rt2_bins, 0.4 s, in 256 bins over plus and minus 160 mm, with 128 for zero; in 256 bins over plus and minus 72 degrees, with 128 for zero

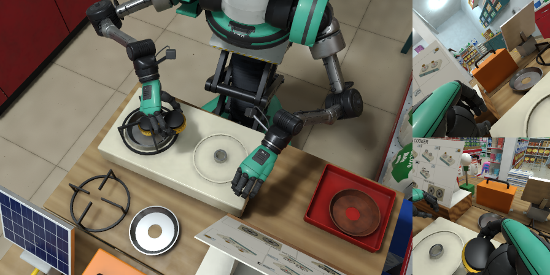R 523 -64 209, -4 54 -84, 100 8 0, 60, tips 15 9 125, 24 83 125, 6 84 125, -10 43 56, -22 42 51. L 621 176 150, 41 -14 -90, -86 27 -43, 15, tips 14 -32 124, 21 -62 125, 4 -62 125, -13 -62 121, -27 -64 109. Base. Camera 1040 279 1150, -46 -22 -86, -38 93 -3

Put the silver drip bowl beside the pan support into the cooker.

0 128 128 128 128 128 128 135 128 128 128 128 128 128 128 128 128 128 128 128 128 128 128 162 65 127 129 132 101 216 128 128 128 128 128 128 128 128 128 128 128 128 128 128 128 128 128 128
